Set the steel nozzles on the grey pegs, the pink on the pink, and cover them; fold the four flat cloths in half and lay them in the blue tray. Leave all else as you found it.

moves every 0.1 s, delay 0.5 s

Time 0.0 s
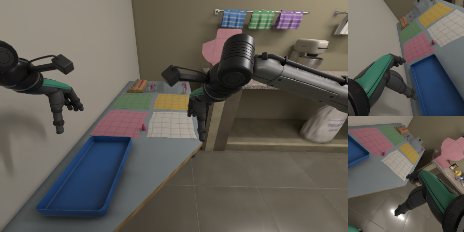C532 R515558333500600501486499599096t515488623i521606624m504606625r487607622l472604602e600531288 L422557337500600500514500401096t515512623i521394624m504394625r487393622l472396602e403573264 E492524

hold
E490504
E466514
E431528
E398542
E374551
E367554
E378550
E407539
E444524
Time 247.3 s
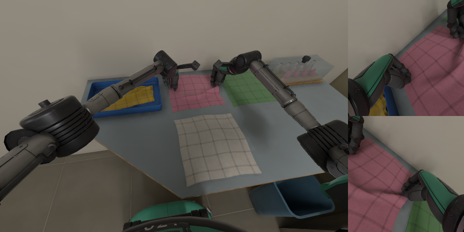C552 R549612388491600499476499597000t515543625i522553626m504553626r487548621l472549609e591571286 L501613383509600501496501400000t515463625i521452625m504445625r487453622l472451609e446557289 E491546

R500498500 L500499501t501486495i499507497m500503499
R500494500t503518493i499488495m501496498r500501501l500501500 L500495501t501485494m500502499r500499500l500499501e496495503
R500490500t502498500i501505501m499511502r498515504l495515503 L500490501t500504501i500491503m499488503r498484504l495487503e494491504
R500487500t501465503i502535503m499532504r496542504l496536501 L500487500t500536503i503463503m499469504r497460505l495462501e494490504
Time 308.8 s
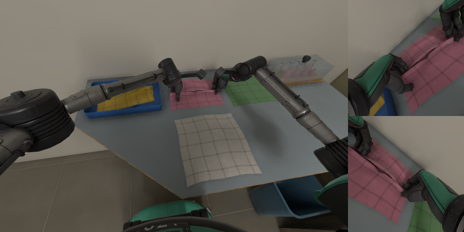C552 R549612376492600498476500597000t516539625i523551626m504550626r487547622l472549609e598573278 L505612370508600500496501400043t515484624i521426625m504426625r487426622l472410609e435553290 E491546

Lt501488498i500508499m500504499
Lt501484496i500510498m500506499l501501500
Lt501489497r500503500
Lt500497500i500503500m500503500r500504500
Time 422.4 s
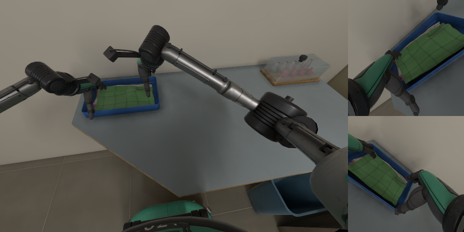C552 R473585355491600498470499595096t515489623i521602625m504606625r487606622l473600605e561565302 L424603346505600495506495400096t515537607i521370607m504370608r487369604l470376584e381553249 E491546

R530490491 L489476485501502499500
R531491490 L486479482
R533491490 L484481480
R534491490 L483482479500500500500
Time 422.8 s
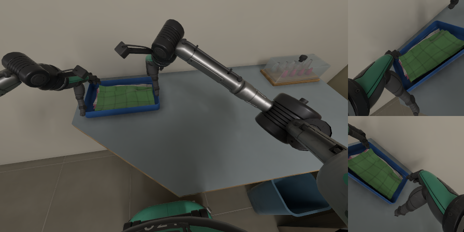C552 R483581353491600498470499595096t515488623i521604625m504606625r487606622l472602603e570565300 L422593343508600499504499400096t515537606i521370607m504370608r487369604l470376584e377548243 E491546

R535491489 L482483478
R535491489 L482483477
R534491489 L482483478
R532492490e529490484 L483484479
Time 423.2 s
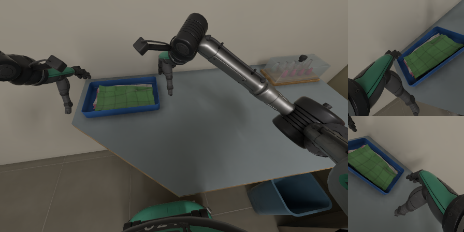C552 R495577349491600499470499595096t515488623i521604625m504606625r487606622l472604602e581565296 L417584336509600501502501400096t515537606i521370607m504370608r487369604l470376584e374542235 E491546

R529493491 L484486481
R524494493 L487488485
R518495495 L491491489
R510497497 L495495494
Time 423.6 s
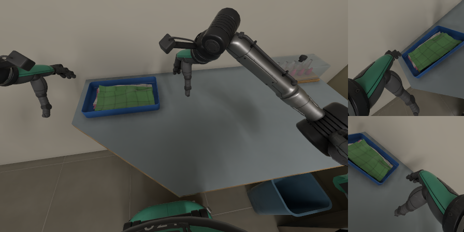C552 R507574346491600499470499595096t515488623i521604625m504606625r487606622l472604602e590564292 L411578329508600502502501400096t515537606i521370607m504370608r487369604l470376584e372536227 E491546

R503499499
hold
L500500500
hold
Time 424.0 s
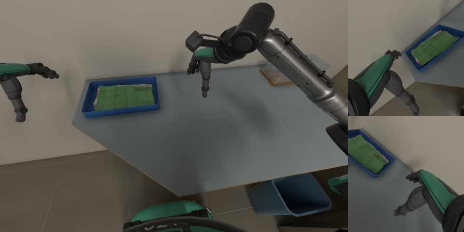C552 R519571342491600499470499595096t515488623i521604625m504606625r487606622l472604602e601560285 L405572321508600501502501400096t515537606i521370607m504370608r487369604l470376584e371529217 E491546

hold
hold
hold
hold
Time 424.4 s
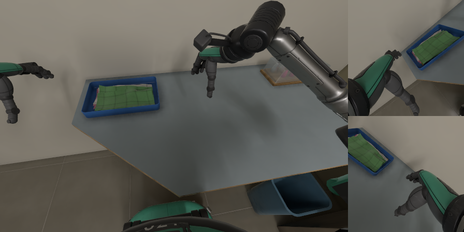C552 R522571342491600498470499595096t515488623i521604625m504606625r487606622l472604602e603559284 L404571319509600501502501400096t515537606i521370607m504370608r487369604l470376584e371528215 E491546

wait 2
Lt500499500i500501501m500500501
Lt500496504i498506506m500513504r500507504l499500500
Lt503488511i496514512m500555503r499537511l501516514
Lt502483513i495519513m501577480r501577492l506557519
Lt501482511i496518510m502563466r502577462l509579491
Lt501487507m501530468r503546453l507563458
Lt500493503l504526460
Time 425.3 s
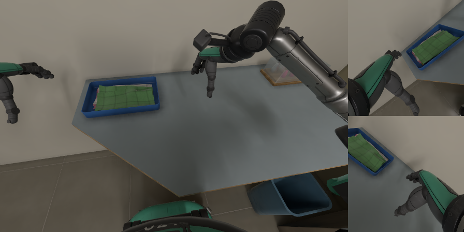C552 R522571342492600498470499595096t515488623i521604625m504606625r487606622l472604602e603559284 L404571319509600501502501400096t515536607i521371608m504370609r487370604l470376584e371528215 E491546

Lt498497501i500502501m501502493r501502491l500503479
Lm501501496r500500498l500500494
Lr500500499l500499497
Lm500501499
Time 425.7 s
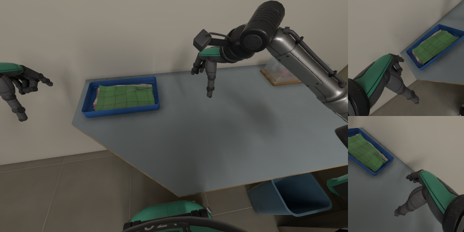C552 R522571342492600498470499595096t515488623i521604625m504606625r487606622l472604602e603559284 L404571319509600501502501400077t517515622i515393623m505453582r489458577l478458581e371528215 E491546

Lt500493502i500508502r500500499
L501501504t500487502i500514502
L502503509500499501500t500485501i500516501
L504505514500498502500t500489500i500512500
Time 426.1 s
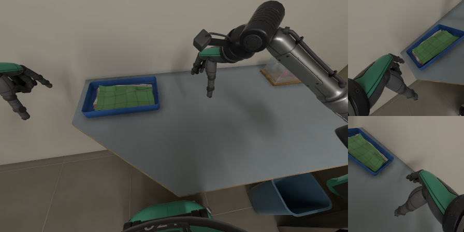C552 R522571342492600498470499595096t515488623i521604625m504606625r487606622l472604602e603559284 L404571319509600501502501400072t515512623i515395624m506456575r490460567l478461560e371528215 E491546

L504506518500498503500t500491499i500511500
L505507522500498503500t500489500i500512500
L506508524500498503500t500488500i500511500
L506509525499498503500t500490500i500505500
L506509525499498504500t500499500i500503500
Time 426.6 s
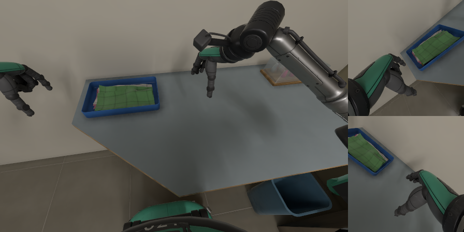C552 R522571342492600498470499595096t515488623i521604625m504606625r487606622l472604602e603559284 L404571321508600501503501400053t516500625i515408626m506456574r490460566l478461560e371529217 E491546

L506509525500498504500t500492499i501511498m500500498r500500498l501500498
L506509524500497504500t500498500i500501500m500500499r500500499l501500500e508511527
L506509524500497504500t500493499i500505499
L506508524500498504500t499501500i499495501m500500501r500500501l500500501
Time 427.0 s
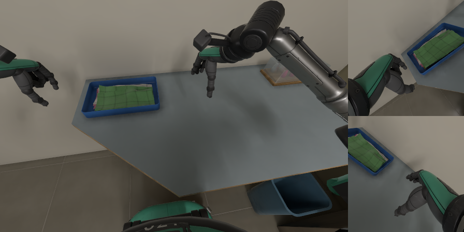C552 R522571342492600498470499595096t515488623i521604625m504606625r487606622l472604602e603559284 L406574329505600501505501400032t516487625i515423625m506456574r490460566l478461560e372536227 E491546

L507509524500498504500
L506509524500497504500
L506510521501498503500
L505511518501499502500
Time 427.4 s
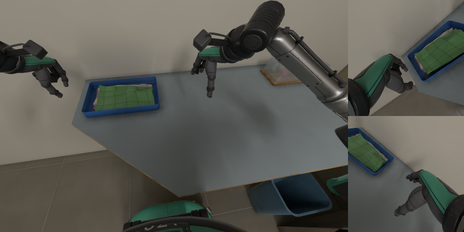C552 R522571342492600498470499595096t515488623i521604625m504606625r487606622l472604602e603559284 L408578339500600499509499400021t516480624i516431625m506457573r490460565l479461559e375543239 E491546

L505511515
L505511514
L505512513
L505514513
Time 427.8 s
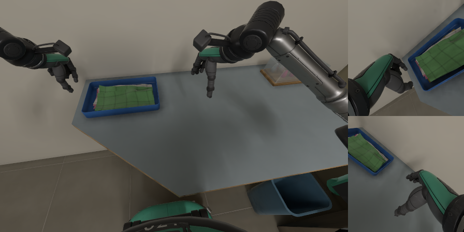C552 R522571342492600498470499595096t515488623i521604625m504606625r487606622l472604602e603559284 L410582349495600499512499401024t515480624i515426626m506457574r490460566l479461560e379547250 E491546

L505514512
L505514512
L505513511
L505512510
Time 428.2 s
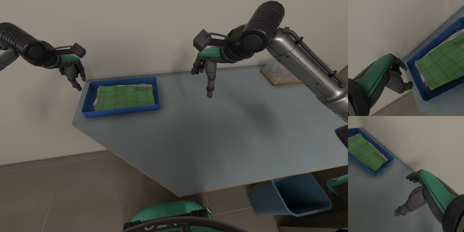C552 R522571342492600498470499595096t515488623i521604625m504606625r487606622l472604602e603559284 L412587357493600499513500401024t515480624i515426626m506457574r490460566l479461560e384550257 E491546

L504510508
L502508506
L502504503
hold
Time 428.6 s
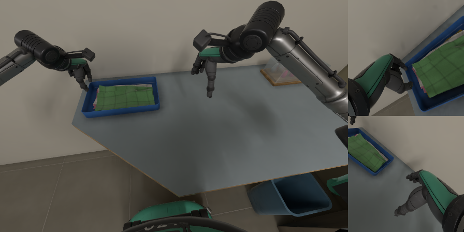C552 R522571342492600498470499595096t515488623i521604625m504606625r487606622l472604602e603559284 L414593362493600499513500401024t515480624i515426626m506457574r490460566l479461560e387553260 E491546

hold
hold
L499500500
hold
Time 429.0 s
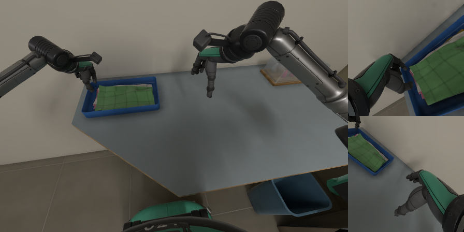C552 R522571342492600498470499595096t515488623i521604625m504606625r487606622l472604602e603559284 L415596365493600499513500401024t515480624i515426626m506457574r490460566l479461560e389554262 E491546

hold
hold
hold
hold
hold
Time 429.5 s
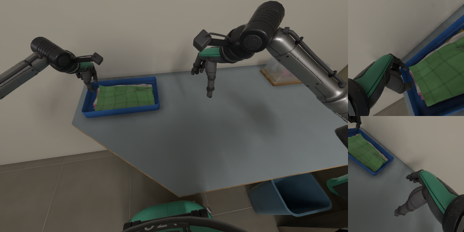C552 R522571342492600498470499595096t515488623i521604625m504606625r487606622l472604602e603559284 L415597365493600499513500401024t515480624i515426626m506457574r490460566l479461560e389554263 E491546

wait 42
L499503500
L498506500
L498511500
L499513500
L500514500
L500514500e500501500
L500513500
L500511500
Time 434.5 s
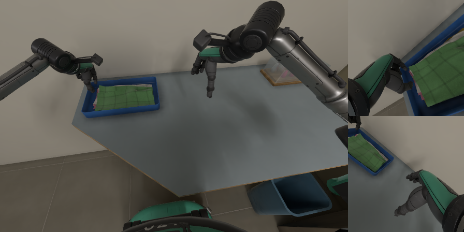C552 R522571342492600498470499595096t515488623i521604625m504606625r487606622l472604602e603559284 L415598365493600499513500401024t515480624i515426626m506457574r490460566l479461560e389555262 E491546

L500509500
L500508499t500499500i500501500
L500505498t500494499i500506499l500500499
L501503498t500498500i500503500l500501500
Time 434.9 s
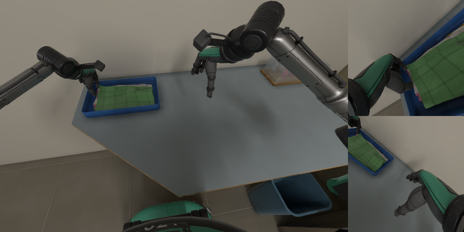C552 R522571342492600498470499595096t515488623i521604625m504606625r487606622l472604602e603559284 L415604365493600499513500401024t515480624i515426626m506457574r490460566l479461560e390556262 E491546

L501501498t500496500i500505499
L501501498t501487498i501513497m500500498r500500498l500500498
L500501498t502477494i503522493m500500497r500500497l501500497
L500501497t502477493i503522493m500500497r500500497l501499497
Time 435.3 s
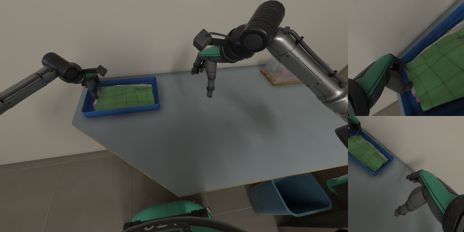C552 R522571342492600498470499595096t515488623i521604625m504606625r487606622l472604602e603559284 L415608365493600499513500401024t515480624i515426626m506457574r490460566l479461560e390557262 E491546

L500501497t501484494i502514495m500500497r500500497l501499497
L500500497t501490497i501509498m500500497r500500497
Lt501494499i501504500m500500497r500500497l500499498
Lt500497500i500502500m500500497r500500497l500500498
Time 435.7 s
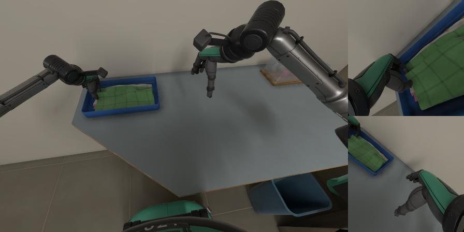C552 R522571342492600498470499595096t515488623i521604625m504606625r487606622l472604602e603559284 L415609364493600499513500401007t515469623i516438623m506457573r490460565l478461558e390557261 E491546

Lt500499500i500501500m500500497l500499498
Lt500500501i500499501m500500497r500499498l500499498
Lt500502501i500498501m500499498
Li499497501m500499500r499498500l500500501
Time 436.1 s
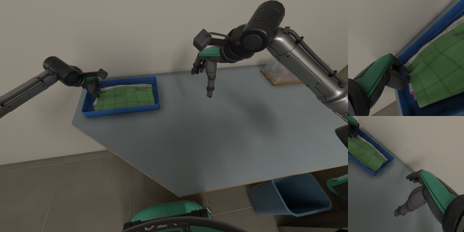C552 R522571342492600498470499595096t515488623i521604625m504606625r487606622l472604602e603559284 L415609363493600499513500401000t516461621i517446622m506456569r490460561l479460555e389557260 E491546

Lt500502501i499498501m500500502r500499502
Li499498501m500501504r500500503l501501503
Lt500502501i500498501r500501503
Lm500500503l500501502
Lm500500503r500500502l500500502
Lr500500502l500500502
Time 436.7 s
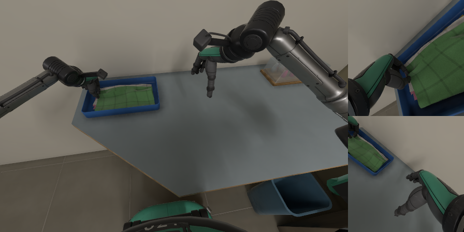C552 R522571342492600498470499595096t515488623i521604625m504606625r487606622l472604602e603559284 L415609363493600499513500401000t516463623i517444624m507456565r490459558l478459552e389557260 E491546

hold
Lm500500501
Lr500500501
Lm500500501l500500501
hold
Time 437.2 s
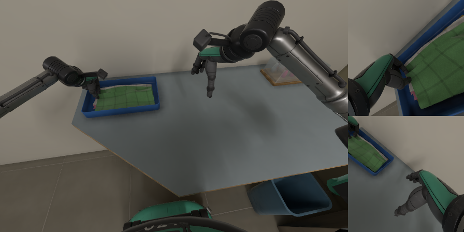C552 R522571342492600498470499595096t515488623i521604625m504606625r487606622l472604602e603559284 L415609363493600499513500401001t515465624i516442625m507457571r490459563l479460557e389557260 E491546

hold
hold
Lm500500501
hold
hold
hold
hold
hold
Lr500501501
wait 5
Lt500499499i500501500
L500499500t501491497i501508497m500500499r500499499l501500499
L500498500t501483494i502516494m500500497r500500497l501500498
L500497501t502479491i504520491r500500497
L500497502m500500497r500500497l500500498
L500496502m500500497r500500497l500500498
L500496502t502480492m500500497l500500498
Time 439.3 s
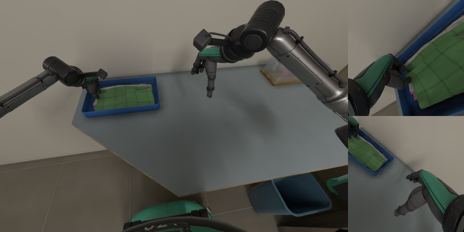C552 R522571342492600498470499595096t515488623i521604625m504606625r487606622l472604602e603559284 L415609363493600499513500401000t516464624i516443625m507457573r490460565l478460558e389557260 E491546

L500500499i504518491m500500497r500500497l500499498
Li504519491m500500497l500499498
Lt503480492m500500497r500499498l500499498
Lt503480491r500499498l500499498
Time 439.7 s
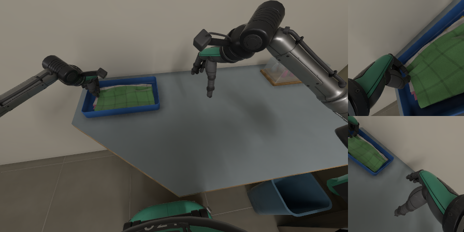C552 R522571342492600498470499595096t515488623i521604625m504606625r487606622l472604602e603559284 L415608364493600499513500401000t516460622i517447623m507457569r490460561l479460556e390557261 E491546

Li504521490m500499498
Lt503479491r499499499
hold
Lr500498499
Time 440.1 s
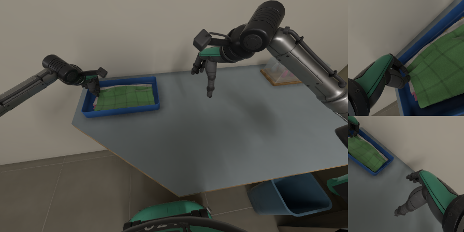C552 R522571342492600498470499595096t515488623i521604625m504606625r487606622l472604602e603559284 L415608364493600499513500401000t515460623i517447624m507456566r490460559l479459553e389557261 E491546

Lt503479491i504522489
Lr500499499
hold
hold
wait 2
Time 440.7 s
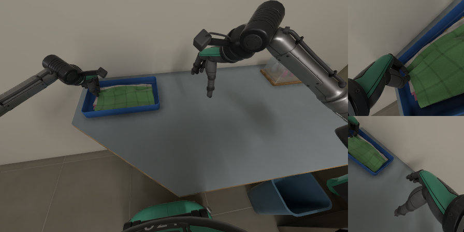C552 R522571342492600498470499595096t515488623i521604625m504606625r487606622l472604602e603559284 L415608364493600499513500401000t514458623i516446625m507455563r490457556l478458551e389557261 E491546

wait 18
L500499501
L500498502
L500498502
L499498502
L499499502
L500498503
L500498503
L500498502
L500499502
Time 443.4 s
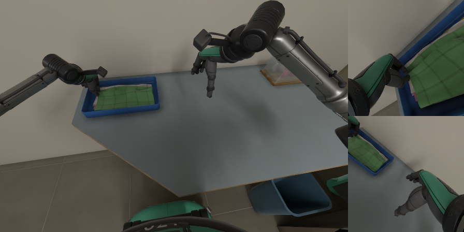C552 R522571342492600498470499595096t515488623i521604625m504606625r487606622l472604602e603559284 L415608364493600499513500401000t514458623i516446625m507455563r490457556l478458551e390557261 E491546

L500499502
L500498502
L500498502
hold
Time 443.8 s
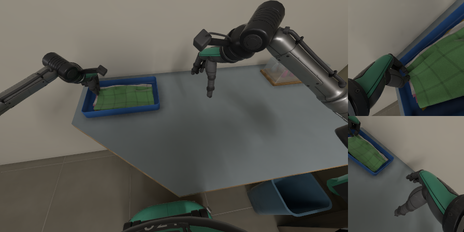C552 R522571342492600498470499595096t515488623i521604625m504606625r487606622l472604602e603559284 L415607365493600499513500401000t514458623i516446625m507455563r490457556l478458551e390557262 E491546

hold
hold
hold
hold
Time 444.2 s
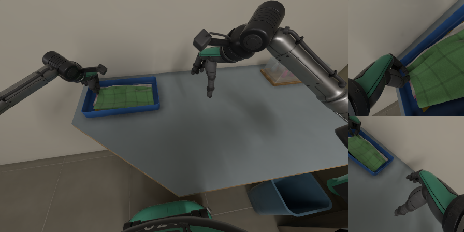C552 R522571342492600498470499595096t515488623i521604625m504606625r487606622l472604602e603559284 L415607366493600499513500401000t514458623i516446625m507455563r490457556l478458551e391557263 E491546

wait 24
L500501499
L500501498
L501502496
L501501496
L501502496
L501502497
L502502497
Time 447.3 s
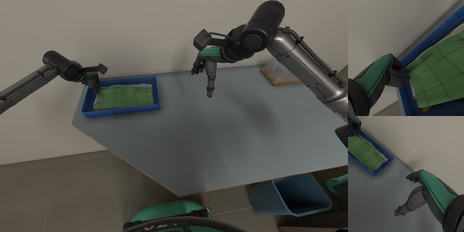C552 R522571342492600498470499595096t515488623i521604625m504606625r487606622l472604602e603559284 L415607367493600499513500401000t514458623i516446625m507455563r490457556l478458551e391557263 E491546

L502501497
L501501497t503486495i503516493m500500502r500501502l500500501
L500500497t502498499i501505498m499500504r500502506l501502505
L500499497t501510501i499492500m499501509
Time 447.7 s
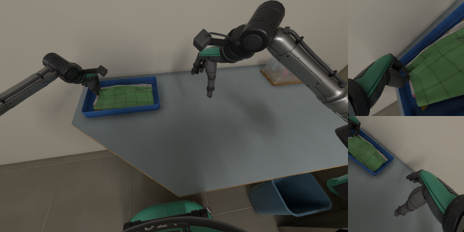C552 R522571342492600498470499595096t515488623i521604625m504606625r487606622l472604602e603559284 L415608365493600499513500401000t514458623i516446625m507455563r490457556l478458551e390557262 E491546

L500498496t500507501i498495500l501502506
L500499496t500512502i498489501r500500502l500501504
L501499496t500505501i499495501m500500502r500500502
L501498496t500508500i500492500m500500502r500500502
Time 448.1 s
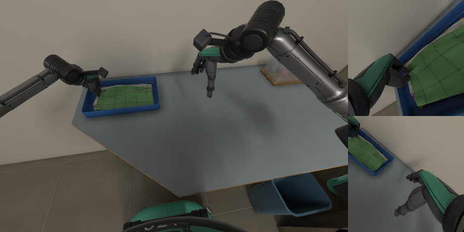C552 R522571342492600498470499595096t515488623i521604625m504606625r487606622l472604602e603559284 L416608364493600499513500401000t515459623i517445625m507455564r490458557l478458552e390557261 E491546

L501497496t500502500i500499500r500500502
L501496496t500506500i500494500r500500502
L501495496t500502500i500498500r500500502
L500493496t500507500i500493500
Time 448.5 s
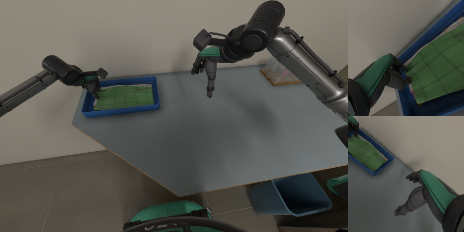C552 R522571342492600498470499595096t515488623i521604625m504606625r487606622l472604602e603559284 L416608362493600499513500401009t515470625i515436625m506456573r490459563l479461559e389557260 E491546

L500490497t500506500i499494500
L500487497
L501486497
L501486498
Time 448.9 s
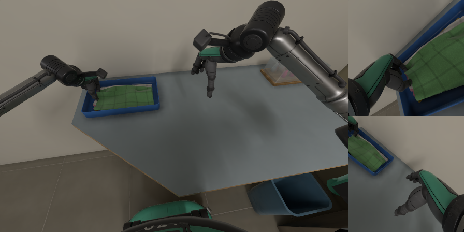C552 R522571342492600498470499595096t515488623i521604625m504606625r487606622l472604602e603559284 L416607361493600499513500401016t515475624i516432625m506456574r490459565l479461559e388557259 E491546

L500487499
L499489500
L500491500
L500495500
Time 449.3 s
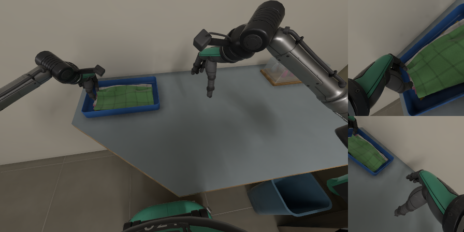C552 R522571342492600498470499595096t515488623i521604625m504606625r487606622l472604602e603559284 L416603360493600499513500401024t515480624i515426625m506456574r490459566l479461559e387556258 E491546

hold
hold
hold
hold
